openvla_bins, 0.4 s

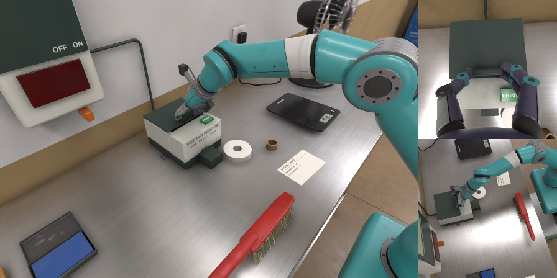R -64 -73 672, -42 35 84, 69 -47 55, 44, tips 0 -30 122, 10 29 123, -10 29 123. Camera 492, -3 -78 -63

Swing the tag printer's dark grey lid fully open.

119 100 117 134 124 133 72 128 128 128 128 128 128 128 128 128
